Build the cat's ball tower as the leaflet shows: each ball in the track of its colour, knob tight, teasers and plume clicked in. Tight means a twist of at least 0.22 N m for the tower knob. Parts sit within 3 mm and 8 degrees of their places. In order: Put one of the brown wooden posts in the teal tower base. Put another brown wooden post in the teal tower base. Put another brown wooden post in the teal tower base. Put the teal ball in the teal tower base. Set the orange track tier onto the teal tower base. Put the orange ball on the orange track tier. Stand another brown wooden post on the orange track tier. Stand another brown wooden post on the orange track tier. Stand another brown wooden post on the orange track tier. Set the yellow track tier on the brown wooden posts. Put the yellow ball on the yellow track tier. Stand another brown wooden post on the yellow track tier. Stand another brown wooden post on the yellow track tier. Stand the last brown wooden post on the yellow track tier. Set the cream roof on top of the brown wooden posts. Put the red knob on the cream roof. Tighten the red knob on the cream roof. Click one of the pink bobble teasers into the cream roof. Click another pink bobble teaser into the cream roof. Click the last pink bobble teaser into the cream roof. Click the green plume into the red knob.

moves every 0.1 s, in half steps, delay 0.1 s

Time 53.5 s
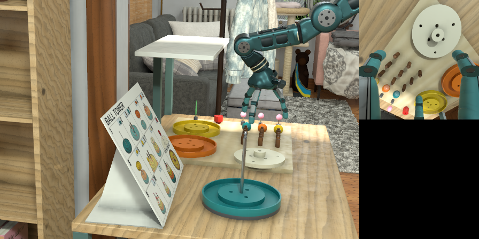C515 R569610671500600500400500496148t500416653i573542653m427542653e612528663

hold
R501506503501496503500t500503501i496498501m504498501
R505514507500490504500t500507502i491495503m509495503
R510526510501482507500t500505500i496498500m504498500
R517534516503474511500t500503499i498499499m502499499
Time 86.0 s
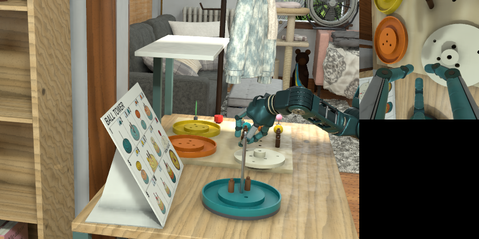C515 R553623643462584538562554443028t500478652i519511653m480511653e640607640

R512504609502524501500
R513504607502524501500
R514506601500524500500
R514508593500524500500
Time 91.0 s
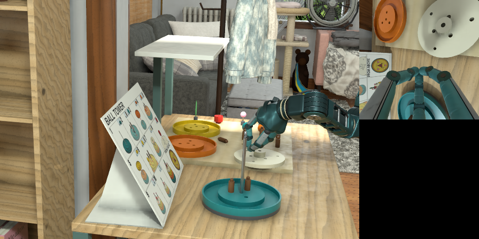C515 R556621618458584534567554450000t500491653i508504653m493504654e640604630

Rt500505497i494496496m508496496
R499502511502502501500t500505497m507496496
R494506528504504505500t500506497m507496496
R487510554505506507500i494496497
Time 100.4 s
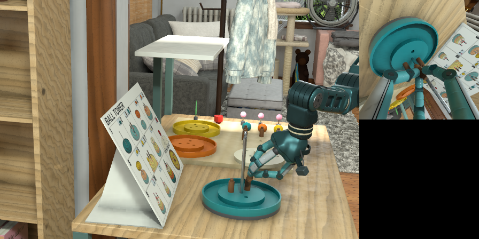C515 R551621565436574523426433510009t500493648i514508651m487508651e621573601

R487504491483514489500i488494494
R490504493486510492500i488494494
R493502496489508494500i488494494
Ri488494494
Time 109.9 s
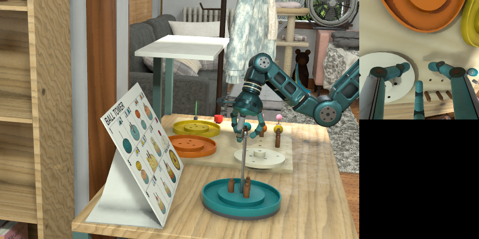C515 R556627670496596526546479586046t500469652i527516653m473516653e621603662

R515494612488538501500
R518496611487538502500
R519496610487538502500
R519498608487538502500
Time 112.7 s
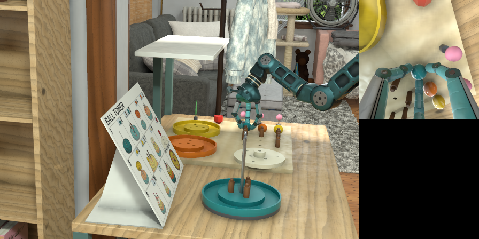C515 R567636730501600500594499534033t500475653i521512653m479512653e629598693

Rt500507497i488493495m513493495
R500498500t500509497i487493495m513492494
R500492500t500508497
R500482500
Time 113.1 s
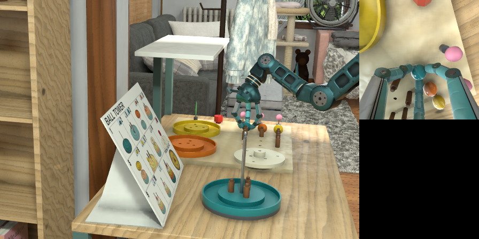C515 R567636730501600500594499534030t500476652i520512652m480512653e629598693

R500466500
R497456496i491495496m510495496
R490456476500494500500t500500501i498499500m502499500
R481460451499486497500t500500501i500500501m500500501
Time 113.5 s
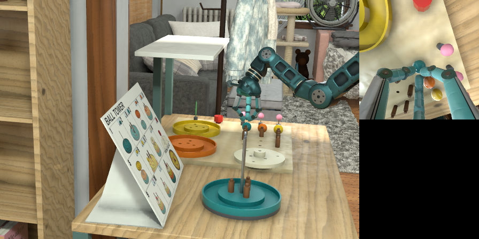C515 R566628729500600500594499534009t500483649i510505648m491505648e628597694

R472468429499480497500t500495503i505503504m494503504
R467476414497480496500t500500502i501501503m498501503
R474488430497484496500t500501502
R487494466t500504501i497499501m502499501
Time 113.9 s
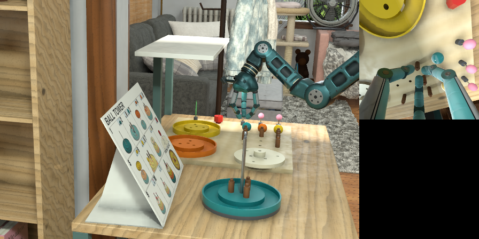C515 R561622714502600500588498547016t500480652i513507652m487507652e623596690

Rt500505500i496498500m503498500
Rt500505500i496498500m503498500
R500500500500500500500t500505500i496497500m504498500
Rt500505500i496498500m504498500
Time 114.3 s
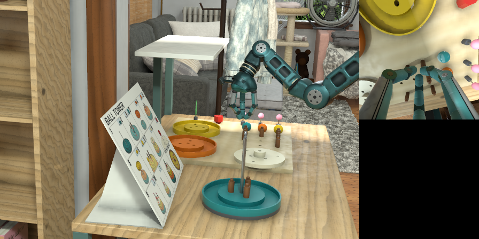C515 R560622712503600499588498548007t500486653i509505652m490506652e622596688

Rt500505500i496497500m504498500
Rt500503500i498499500m502499500
R505504512500504500500t500494500i507504500m494503500
R510508528500510500500t500496500i504503499m496502500
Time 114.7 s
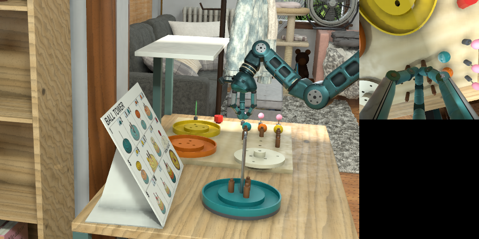C515 R560622712503600500588498548001t500490653i507504653m492504653e622596688

R517516545501518503500i504503500m496502500
R523520560501522503500t500497500i504502500m497502500
R523522562501524503500t500495500i505503500m495503500
R522520557501522503500t500490500i509505500m491505500
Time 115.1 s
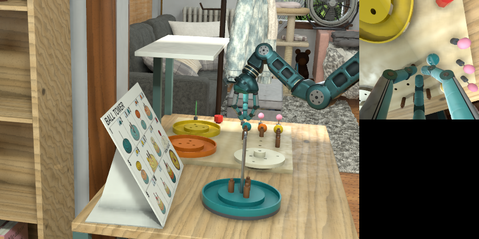C515 R564626722502600500593499536012t500485653i512507653m488507653e625597691

R517516541501518503500t500486500i512507500m488507500
R511512526501514503500t500485500i513508500m487508500
R504508514502508501500
hold
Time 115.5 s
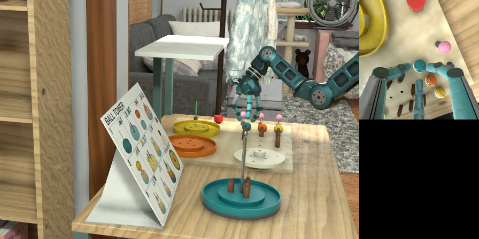C515 R566629730500600500597500525042t500469653i525514653m475514653e628597694

R500500500
R500500500500500500500
hold
R501508498
R500520496
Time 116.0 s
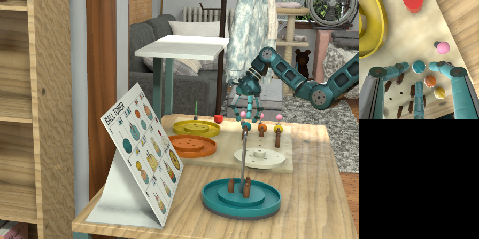C515 R567629730500600500597500524050t500466653i529516653m471517653e628598694

R500528496
R501528498t500502500i499500500m501500500
R500524500t500506500i495497500m505497500
R500520500500502500500
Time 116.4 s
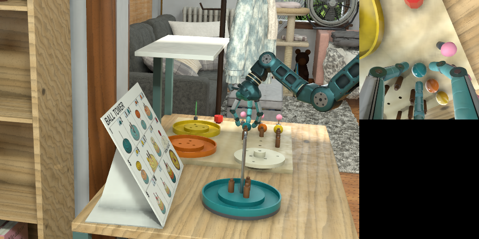C515 R567634729500600500597500524049t500467653i528516653m472516653e630599692

R500510500t500506500i495497500m505497500
Rt500506500i495497500m505497500
R500500500t500506500i495497500m505497500
Rt500506500i495497500m505497500
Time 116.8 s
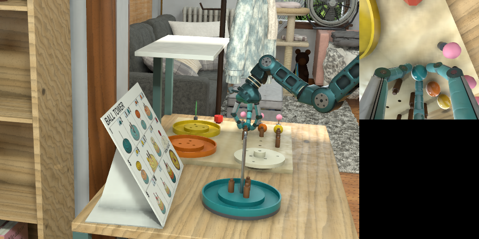C515 R567636729500600500597500524034t500475653i522513653m478513653e630600692

Rt500502499i498499499m502499499
Rt500505497i493496497m506497497
Rt500509496i489494495m510494495
Rt500510496i488493494m512493495
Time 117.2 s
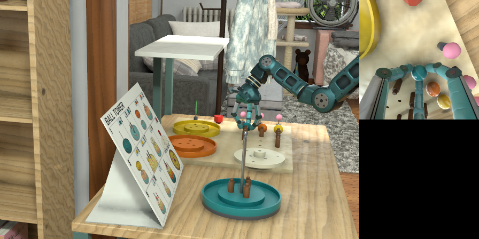C515 R567636729500600500597500524032t500476653i522512653m479512653e630600692

hold
R500494500m511494495
R500486500
R500472500
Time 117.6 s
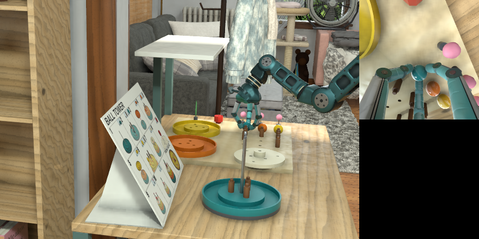C515 R567636729500600500597500524031t500477653i521512652m480512652e630600692

R500458500
R494454486500496500500
R484456462499488497500
R475464437499482497500
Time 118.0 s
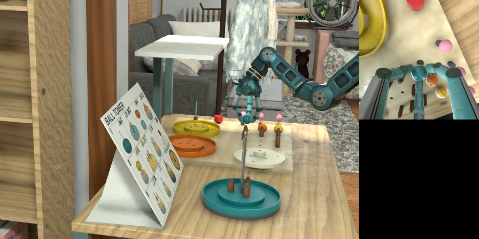C515 R566628728500600500597500525031t500477653i521512652m480512652e628598693

R468472420497480496500
R466484407496478495500
R465488400497478496500
R466494394497478496500
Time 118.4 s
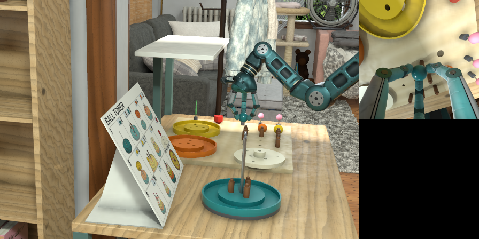C515 R560623711503600499592498540031t500477653i521512652m480512652e623597688

R468498390497478496500
R466500389497478496500
R469502388497478496500
R469502388496478498500
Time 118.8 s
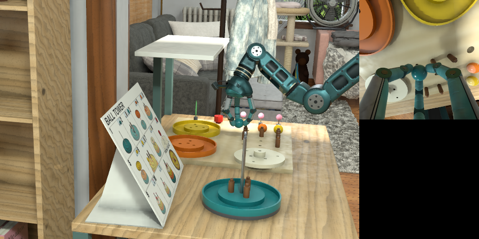C515 R553622688506600499584496553031t500477653i521512652m480512652e618597678

R471502389496480498500
R472502387496480500500
R474502387497480501500
R476502388497480501500
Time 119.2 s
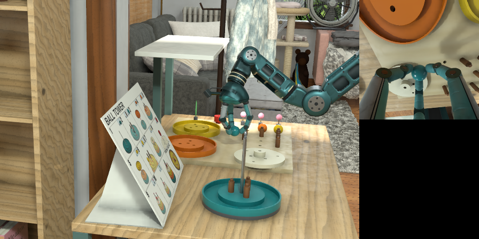C515 R547623665507600497575496566031t500477653i521512652m480512652e614596668

R476502388497480501500
R476502388499480502500
R479502387499480502500
R482500386499480502500
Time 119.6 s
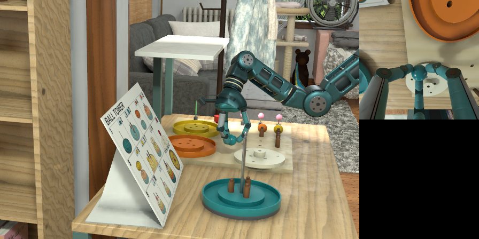C515 R543623641507600498565497576031t500477653i521512652m480512652e610594657

R484502385498480504500
R484502385497480505500
R486504386497480505500
R487504389499482506500
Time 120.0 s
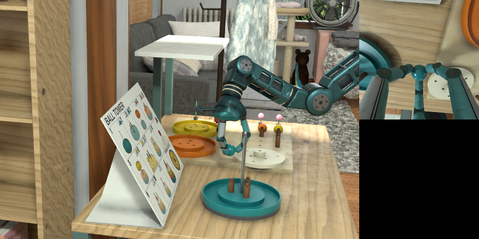C515 R539624617506600498554498584031t500477653i521512652m480512652e607590646

R489508392499482506500
R492512405499482506500
R495516420499484506500
R497518442502488505500
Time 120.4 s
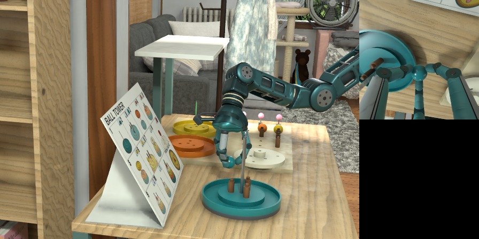C515 R537626596502600499542500591031t500477653i521512652m480512652e605584634

R497520462503492504500
R498514478501496503500
hold
R500502500
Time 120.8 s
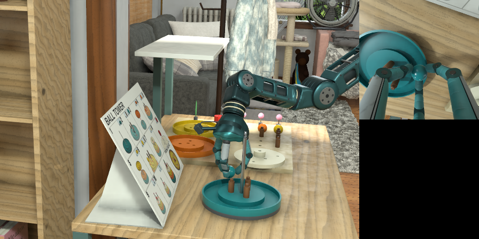C515 R537629589500600500537500593031t500477653i521512652m480512652e604581629

hold
hold
hold
R500510500
R501520498
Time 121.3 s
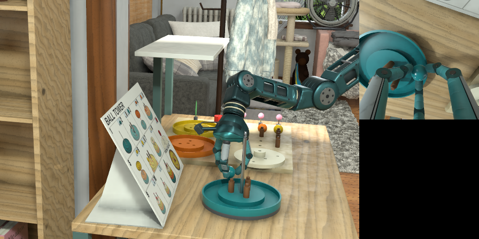C515 R537629589500600500538500593031t500477653i521512652m480512652e604582629

R503524499
R503520499
R500512500
hold
